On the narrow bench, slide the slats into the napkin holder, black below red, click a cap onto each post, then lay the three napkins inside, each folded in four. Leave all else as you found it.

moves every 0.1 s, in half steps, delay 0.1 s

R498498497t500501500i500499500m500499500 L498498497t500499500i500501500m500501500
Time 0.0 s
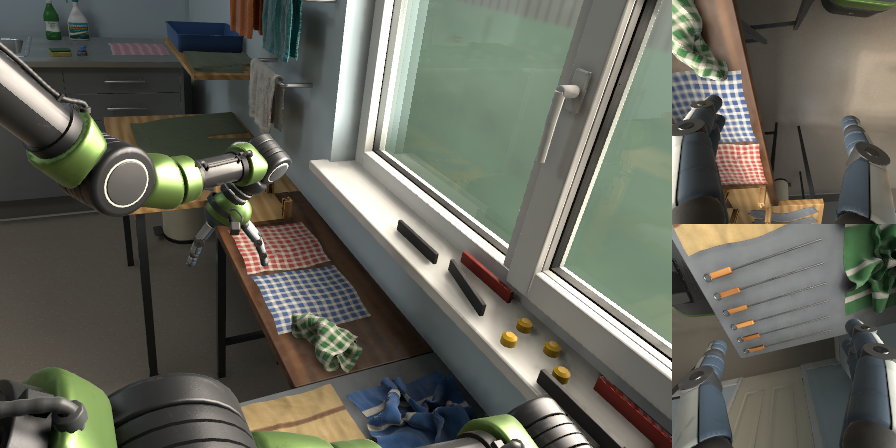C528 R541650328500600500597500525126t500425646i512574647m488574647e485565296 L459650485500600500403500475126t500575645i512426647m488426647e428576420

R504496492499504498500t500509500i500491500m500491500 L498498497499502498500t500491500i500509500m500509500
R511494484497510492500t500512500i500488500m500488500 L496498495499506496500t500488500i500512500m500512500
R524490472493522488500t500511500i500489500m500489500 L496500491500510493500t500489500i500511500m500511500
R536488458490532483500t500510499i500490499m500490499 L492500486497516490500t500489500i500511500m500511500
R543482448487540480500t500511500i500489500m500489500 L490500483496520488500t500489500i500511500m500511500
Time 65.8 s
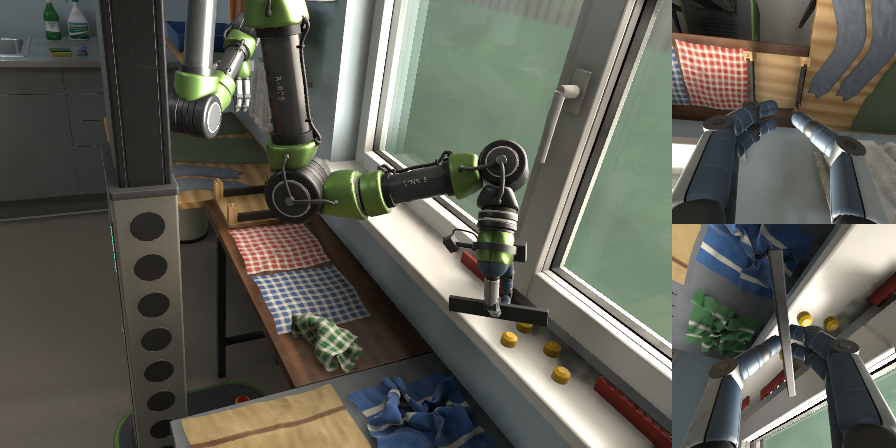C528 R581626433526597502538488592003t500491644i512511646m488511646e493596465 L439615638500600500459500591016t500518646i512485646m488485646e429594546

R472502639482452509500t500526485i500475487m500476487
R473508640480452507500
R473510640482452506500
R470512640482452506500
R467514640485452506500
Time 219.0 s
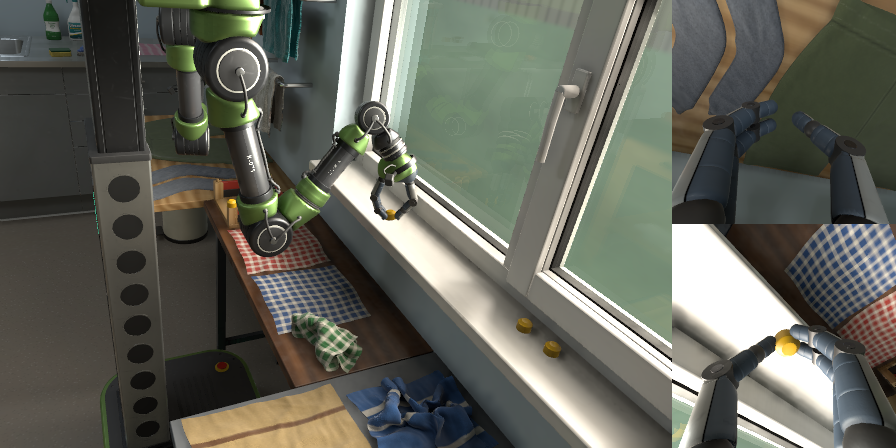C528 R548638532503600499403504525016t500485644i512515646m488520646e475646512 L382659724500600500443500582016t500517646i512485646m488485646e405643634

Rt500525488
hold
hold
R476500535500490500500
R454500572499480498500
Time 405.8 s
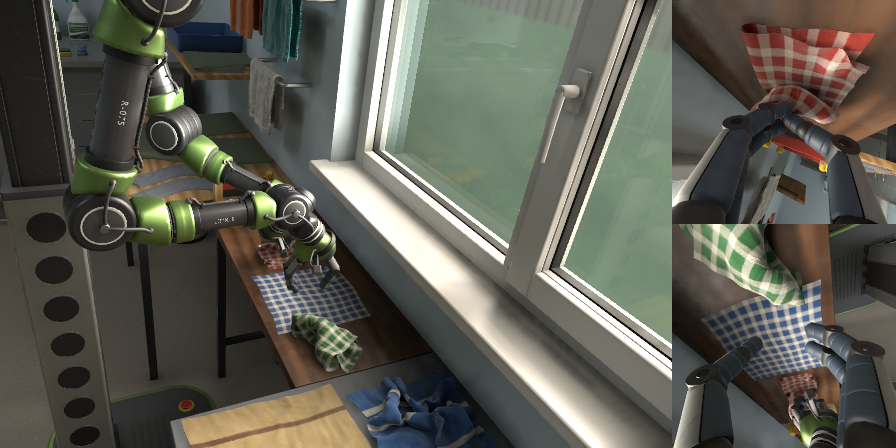C528 R503672500496598517402499481047t500467646i512532647m488531647e413607445 L481687570510569572406529485000t500508642i512500645m488498645e415608553

L503516490507494510500
hold
L499504498
hold
hold
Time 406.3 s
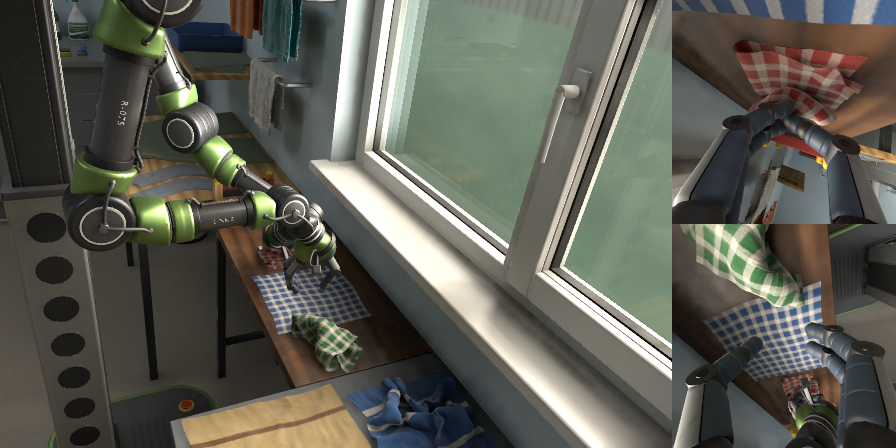C528 R503672500497599517402500482047t500467646i512532647m488531647e413606445 L482689569504566575405525483000t500508642i512500645m488498645e425604550

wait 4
L496500501
hold
hold
L498498501
hold
hold
L499500498
L501502494
L503504488497502500500
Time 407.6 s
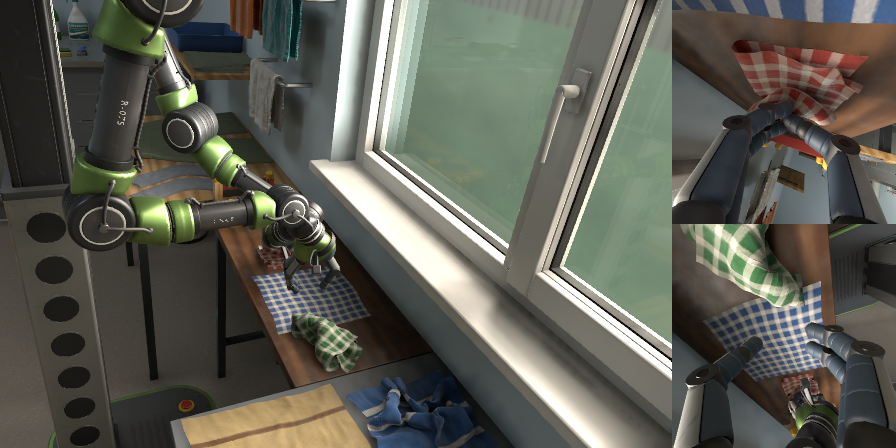C528 R503672500497599517402500482047t500467646i512532647m488531647e413606445 L482690569504566575405525483000t500508642i512500645m488498645e425604550

L505506484
L505506484496502498500
L506506485
L505504486498500497500
L503502490
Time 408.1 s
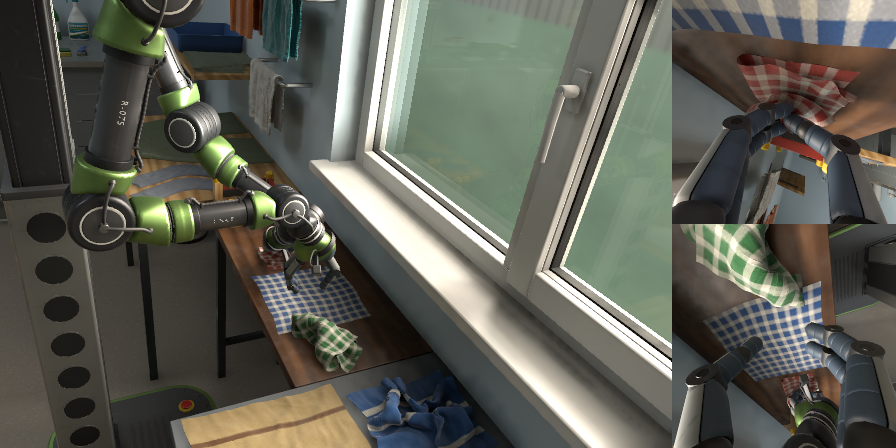C528 R503672500497599517402500482047t500467646i512532647m488531647e413606445 L483691566505568574405525483000t500508642i512500645m488498645e427603549

hold
L499500498
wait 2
Lt500477486i500520487m500518489
Lt500484492i500511493m500510494
Lt500501500i500493499m500494500
Lt500512503i500483501m500483502
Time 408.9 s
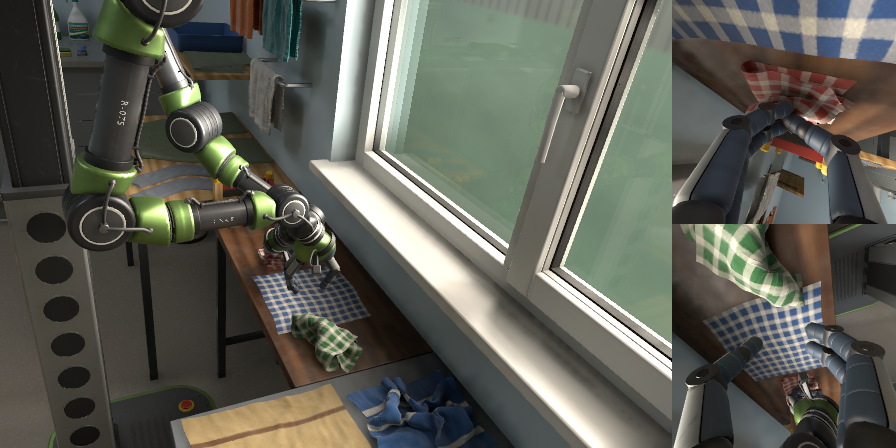C528 R503672500497599517402500482047t500467646i512532647m488531647e413606445 L484691565505568573405526483000t500508642i512500645m488497644e428603548

Lt500516503i500480501m500481502
Lt500515503i500482501m500484502
Lt500506501i500491501m500493501
Lm500499501
Lm500501500
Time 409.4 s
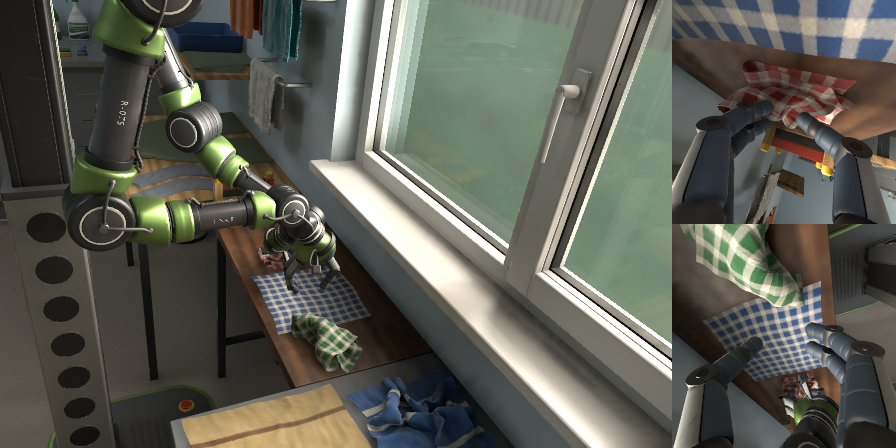C528 R503672500497599517402500482047t500467646i512532647m488531647e413606445 L484691565505568573405526483028t500523645i512479646m488478646e428603548

Lt500499500i500501500
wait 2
L500498493496502498500
L502496486494502495500
L506494475490504493500
L509492468488504491500
L511488464486502488500
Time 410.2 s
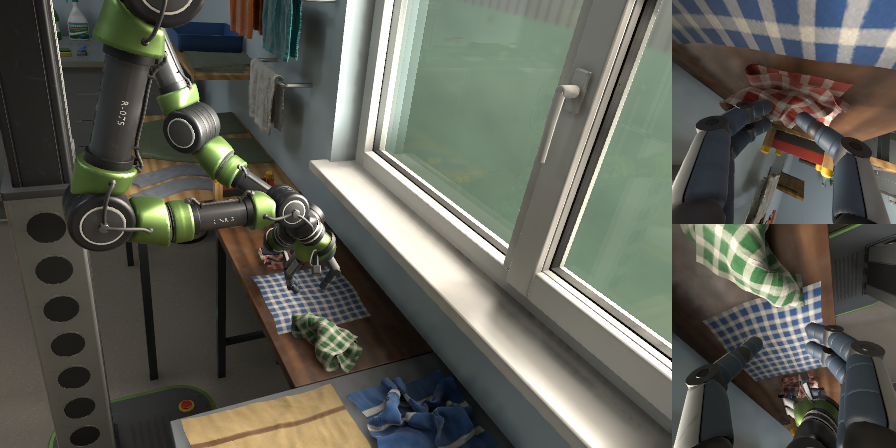C528 R503672500497599517402500482047t500467646i512532647m488531647e413606445 L484691563507570571405527483026t500522645i512479647m488479647e426603548

L510484463485500486500
L508480467481498484500
L506474471480496483500
L502470476477494480500
L500466480478492477500
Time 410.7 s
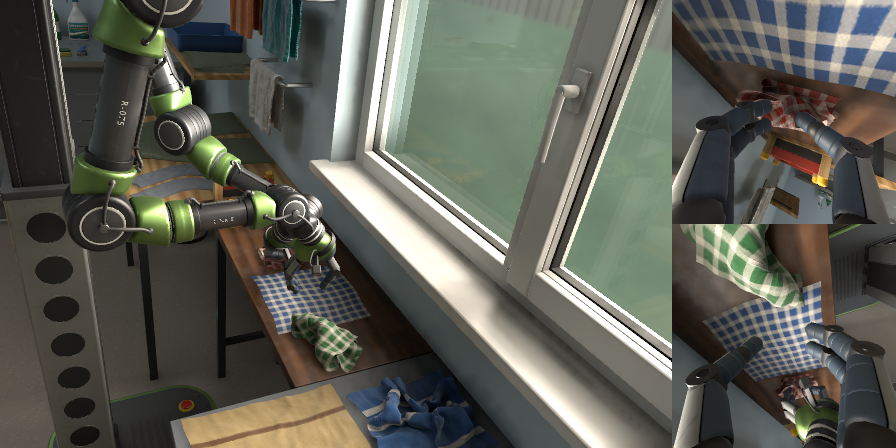C528 R503672500497599517402500482047t500467646i512532647m488531647e413606445 L487688556514576563408534480026t500522645i512479647m488479647e420606549

L497468482479492478500
L496470485482492479500
L496474488485494484500
L497480490489494486500
hold
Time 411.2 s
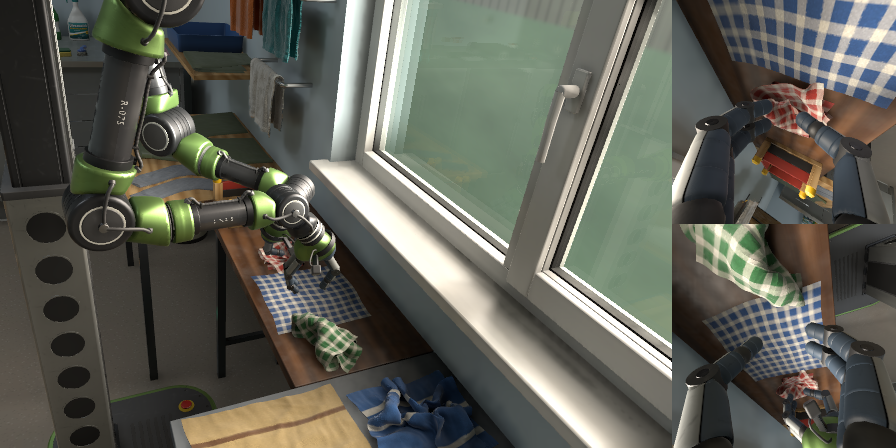C528 R503672500497599517402500482047t500467646i512532647m488531647e413606445 L487682552522582553415543470026t500522645i512479647m488479647e410609553

L498494497496498495500
hold
hold
hold
L498496501498494501500
L500494503494486502500
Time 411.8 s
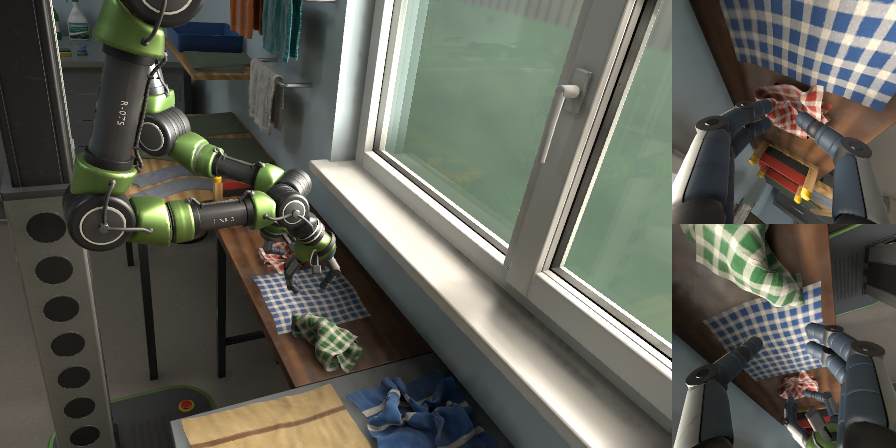C528 R503672500497599517402500482047t500467646i512532647m488531647e413607445 L487681551525582551417545467026t500522645i512479647m488479647e407609554

L499490506491474504500
L499488508485464506500
L499486508483456508500
L500486510482454506500
L500486510481452504500
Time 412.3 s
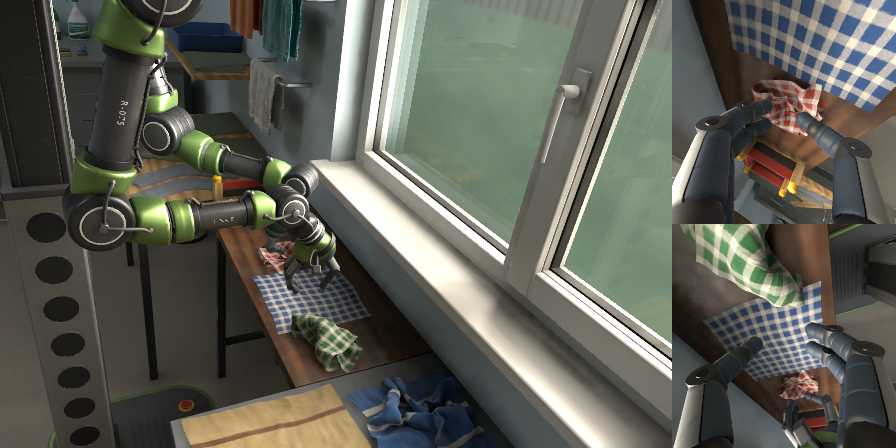C528 R503672500497599517402500482047t500467646i512532647m488531647e413606445 L487680552514586549423540451026t500522645i512479647m488479647e411609554

L498488511481454502500
R497498500 L497488512481454502500
L497490512480454500500
L498490514482452499500
L500492513480452497500
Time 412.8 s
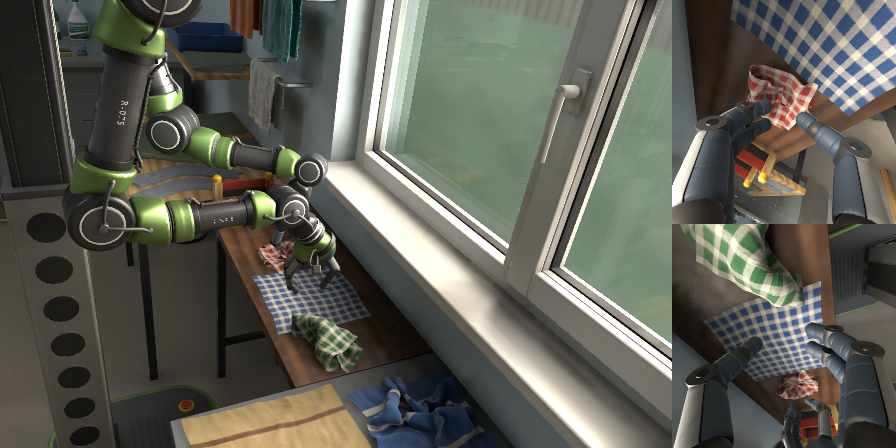C528 R503672500497599517402500482047t500467646i512532647m488531647e413606445 L487677554498592539442530424026t500522645i512479647m488479647e413608556

L498494514482452496500
L497496512481454494500
L495496514482454493500
L495496514482454493500
L495498514484454492500
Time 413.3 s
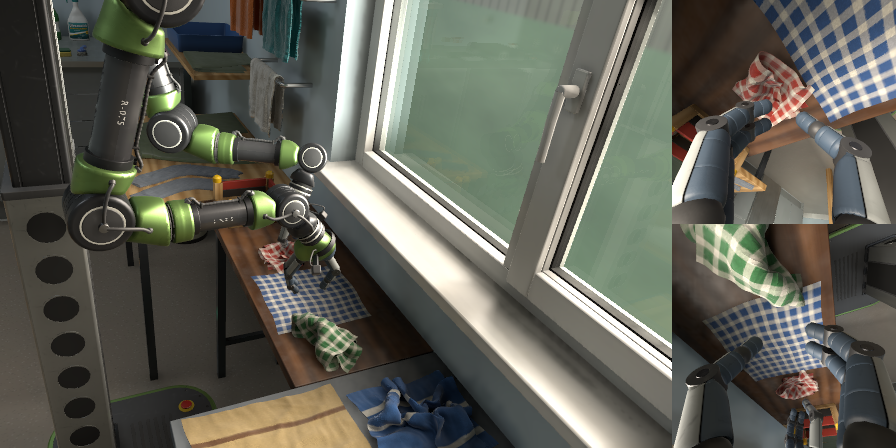C528 R503672500497599517402500482047t500467646i512532647m488531647e413606445 L486676557490596524470520407026t500522645i512479647m488479647e412608559

L498498514484454489500
L496500515486452488500
L495502514486452488500
L495502514488452487500
L495504514486454485500
